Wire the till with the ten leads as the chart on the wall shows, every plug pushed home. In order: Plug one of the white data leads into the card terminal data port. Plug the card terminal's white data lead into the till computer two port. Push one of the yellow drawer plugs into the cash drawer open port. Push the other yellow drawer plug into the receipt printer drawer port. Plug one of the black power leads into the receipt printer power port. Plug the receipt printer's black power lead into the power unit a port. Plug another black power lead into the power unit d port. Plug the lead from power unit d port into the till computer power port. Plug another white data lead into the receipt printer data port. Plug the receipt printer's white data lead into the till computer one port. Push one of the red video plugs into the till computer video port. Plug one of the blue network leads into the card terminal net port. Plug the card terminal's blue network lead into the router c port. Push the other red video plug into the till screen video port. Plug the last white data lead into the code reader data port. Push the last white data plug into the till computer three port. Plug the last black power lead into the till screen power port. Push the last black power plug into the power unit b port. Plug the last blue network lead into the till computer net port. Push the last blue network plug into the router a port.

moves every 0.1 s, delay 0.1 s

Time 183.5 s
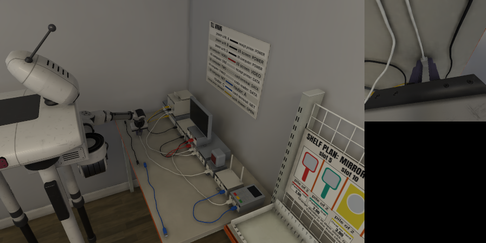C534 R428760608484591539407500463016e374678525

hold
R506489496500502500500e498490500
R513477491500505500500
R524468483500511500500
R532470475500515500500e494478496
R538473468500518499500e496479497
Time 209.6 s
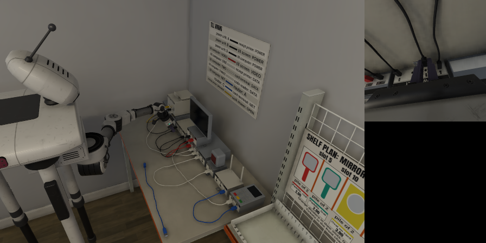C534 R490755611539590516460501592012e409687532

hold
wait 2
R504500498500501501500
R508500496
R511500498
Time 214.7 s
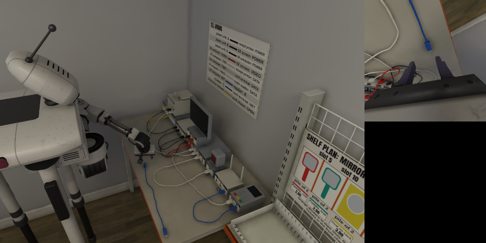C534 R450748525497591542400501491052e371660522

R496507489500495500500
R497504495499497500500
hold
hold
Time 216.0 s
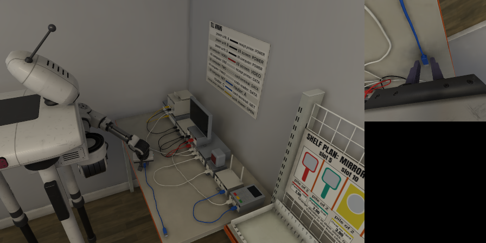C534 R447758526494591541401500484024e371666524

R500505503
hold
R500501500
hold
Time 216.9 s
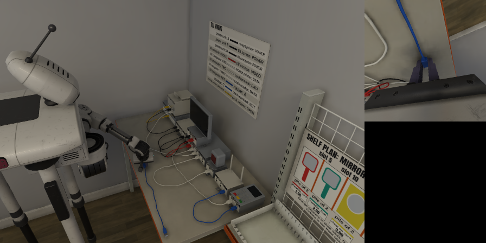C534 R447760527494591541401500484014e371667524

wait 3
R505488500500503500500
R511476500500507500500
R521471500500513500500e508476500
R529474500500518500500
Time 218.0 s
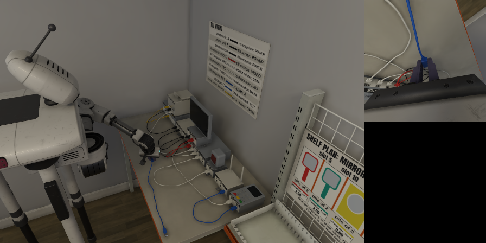C534 R465748526508591541402500519014e381659526

R542501496500521500500e527501508
R543501496500521500500e527502507
R543502496500521499500e525502506
R542502495500520499500e526502505
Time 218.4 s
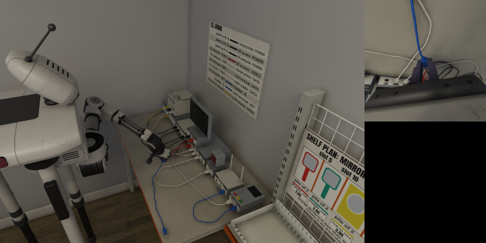C534 R482749524519591538411499546014e393659529

R541501496500520500500
R542502496500520500500
R542503498500521499500
R541505500500521499500e525504502
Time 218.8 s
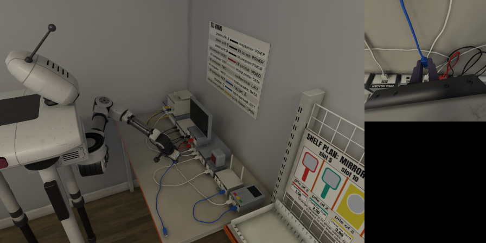C534 R499750522529591531428500569014e403661531

R539507504500520500500
R536508507500519500500
R532510509500517500500
R527509510500515499500e517507500
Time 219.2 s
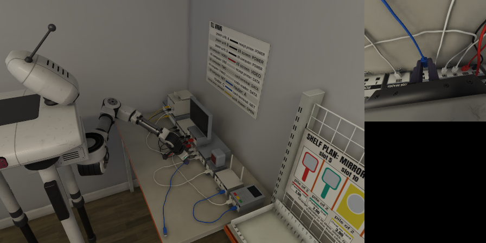C534 R514753524536591521449500586014e412664532

R521507509500510499500
R516505507500506500500
R512503505
R508502504
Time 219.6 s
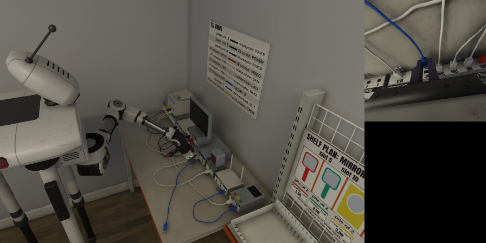C534 R523755527539591516461500592014e417666532

R504501502
hold
hold
hold
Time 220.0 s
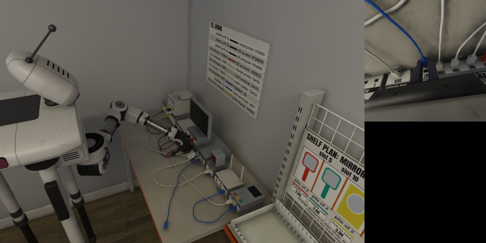C534 R524756528539591516461500592014e418666532

hold
R504500498
R508500496499500500500
R511500498
R510500502
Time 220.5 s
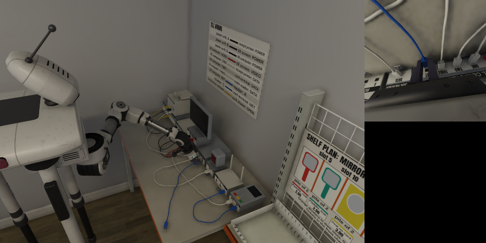C534 R527756527539591515461501592014e421667532

R508500503
R506500503
R506500502
R507500503
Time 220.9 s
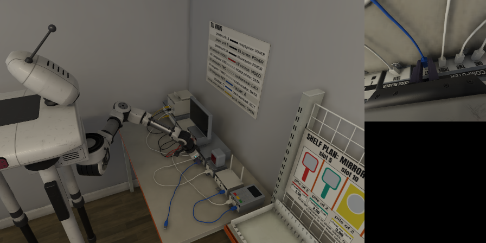C534 R529756528539591515461501592014e423668531

R509499504e507499499
R510499504e507500499
R511499505501500498500e507501499
R512500505
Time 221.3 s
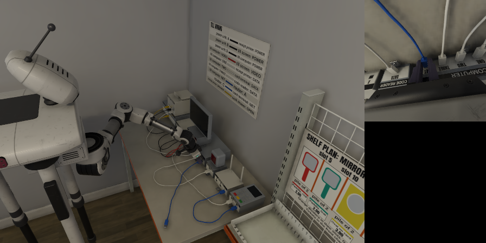C534 R532756529538591515461501592014e425668531

R510499505
R509499504
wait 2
R505499502
R501499500501501497510
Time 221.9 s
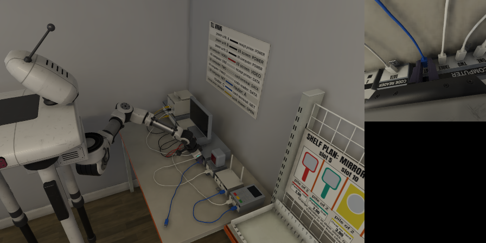C534 R532756529538591515461501592014e426668531

hold
R501499500501500498500
R500500500
hold
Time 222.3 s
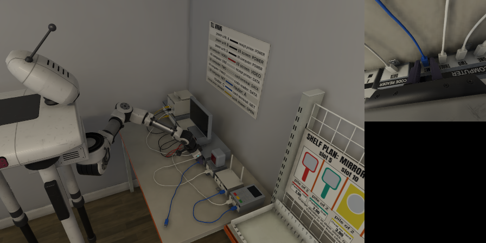C534 R532756529540590516461501592024e425668531

hold
hold
hold
hold
R494489496500501500500
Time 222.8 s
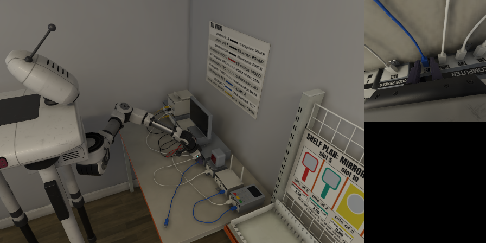C534 R532756529540590516461501592024e424669531

R488478492500503500500e487482500
R484475485500509500500
R483480480500515500500
R483486475500519500500
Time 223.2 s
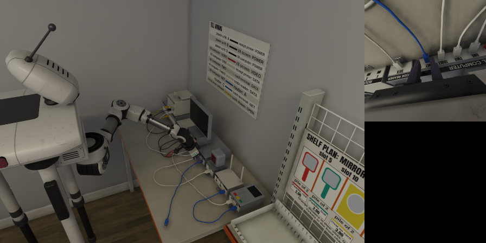C534 R527748525542590513469501595024e417662531

R484488473500520500500
R485491470500521500500e485492499
R486494469500521501528e489494499
R487498468500520500500e489498500
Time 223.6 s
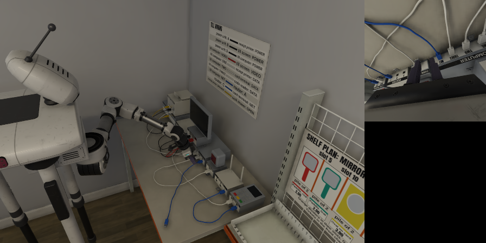C534 R521744514544590501496500600024e411659531

R488500467500520500500e493501500
R487501467500520500500e494502500
R487501467500520501500e497502500
R487501467499520501500e496504501
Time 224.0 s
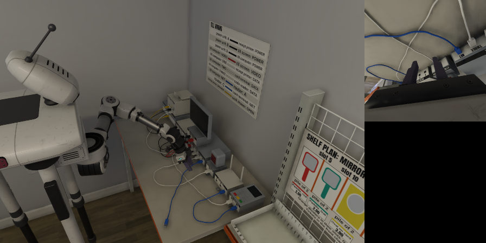C534 R515744501542590490524500597051e408659531

R488501467499521500500e498505501
R488501467500520500500
R487501467500520500500
R487501468500520500500
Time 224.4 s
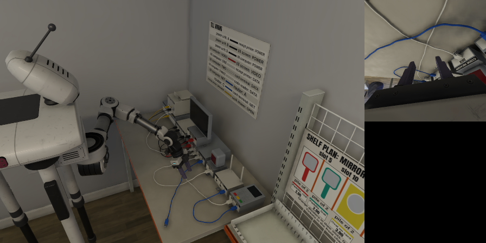C534 R510744488537590478550500586052e408661531

R487501468500520500500
R487501467500520500500
R486501467500520501500e510503500
R486500467500521501500e512502500
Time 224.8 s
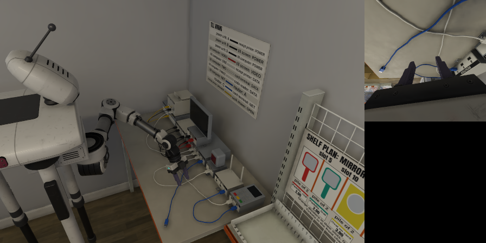C534 R505744474530590469573500569052e410664532

R486500468500520500500e511503500
R487501468500520500500e512505501
R486501468500520500500e516506499
R486501468500520500500e516505500
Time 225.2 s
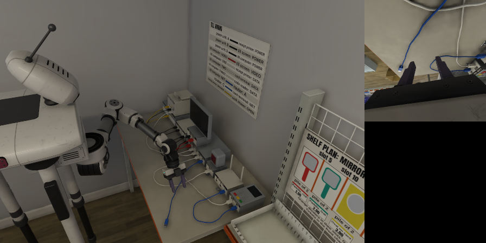C534 R499745462519590462589500546052e415665532

R486501468500520500500e520505498
R486501469500520500500e521505498
R486502469500520500500e523506497
R486504469500520500500e526506496
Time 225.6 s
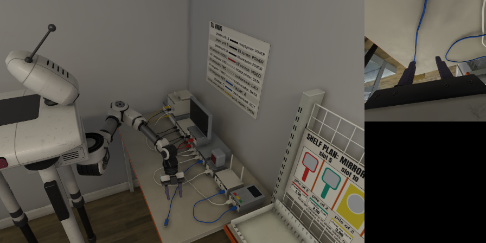C534 R493745449508590458598500519052e423667531

R487507470500520501500e528507496
R488509474500518500500
R490510479500516500500
R492508484500512500500
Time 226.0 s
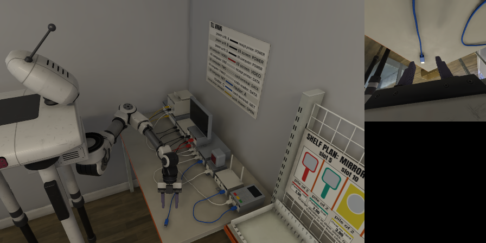C534 R488748438497591458600500493052e433670529

R495506489500508500500
R497503495500504500500
R499501498
hold
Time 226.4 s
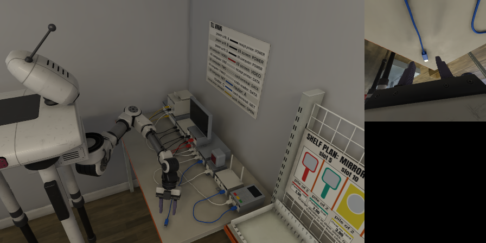C534 R486750434492591458598500482052e437672528

hold
hold
R499507497500500500472
R497514493
R497518491
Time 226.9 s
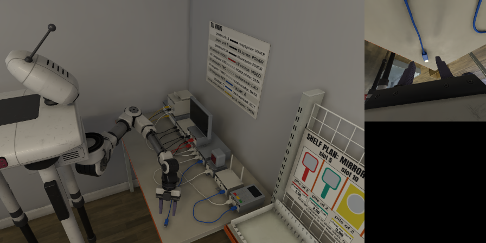C534 R485753433492591458598500482052e438674528

R498517491e510508497
R499514493500501500500e510505497
R499512495
R499508496
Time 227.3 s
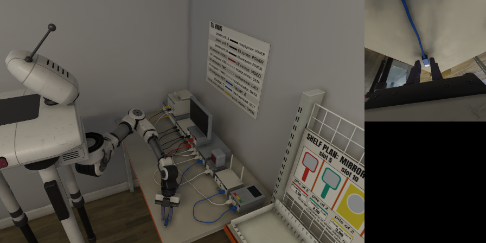C534 R484759430492590458598500481024e442676527

R499505497
R500503499
hold
hold
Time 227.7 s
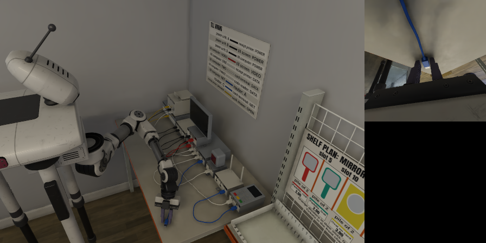C534 R484760429492590458598500481024e443678526

R500499500500500500476
hold
hold
hold
hold
